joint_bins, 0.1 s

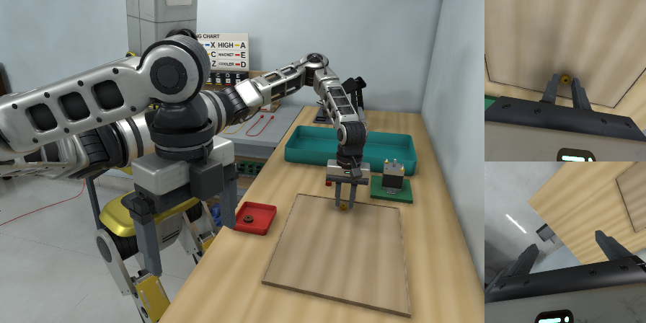R joints 125 44 -100 83 -67 107 -141, 462 -257 1099, 0 0 -100, 0 100 0, 110. L joints -44 112 25 116 96 -65 154, 366 351 834, 0 0 -100, -89 -45 0, 26. Torso joints 337. Base. Camera 758 -473 1369, -63 65 -42, 73 68 -3

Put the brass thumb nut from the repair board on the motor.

128 128 128 128 128 128 128 255 126 129 128 127 128 130 125 60 128 128 128 128
